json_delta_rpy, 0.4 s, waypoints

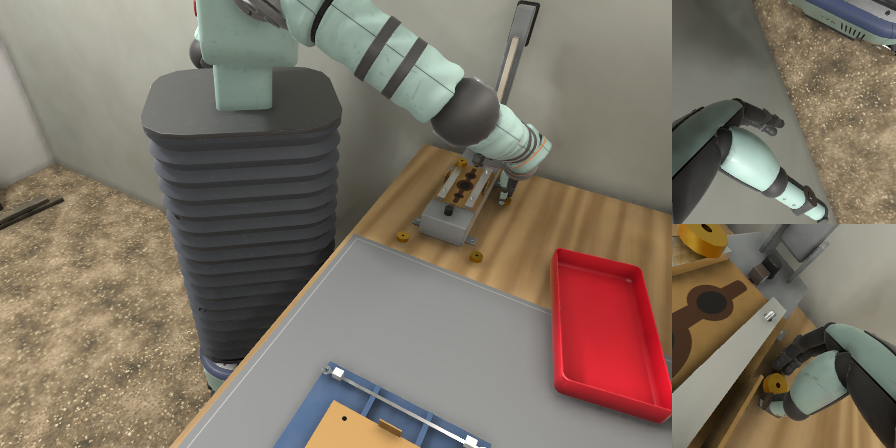R 538 -168 778, 0 0 -100, 65 76 0, 29, tips 13 19 104, 19 58 105, 5 63 105. L -102 383 500, -68 30 -67, -70 0 71, 81, tips 13 10 103, 18 -89 104, 3 -89 105. Base. Camera -2 -906 1366, 15 75 -64, 98 -17 3

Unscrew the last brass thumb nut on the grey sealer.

{"right": {"position": {"x": -10.6, "y": 7.3, "z": 63.9}, "rotation": {"roll": -0.5, "pitch": 0.6, "yaw": -19.0}, "grip": 0.37, "thumb": {"thumb_x": 0.1, "thumb_y": -0.3, "thumb_z": 0.0}, "index": {"index_x": 0.0, "index_y": 2.0, "index_z": 0.0}, "middle": {"middle_x": 0.0, "middle_y": -1.5, "middle_z": 0.0}}, "left": {"position": {"x": -0.1, "y": 0.1, "z": 0.0}}, "base": {"forward": 0.1, "left": 0.0, "turn_left": 0.0}}
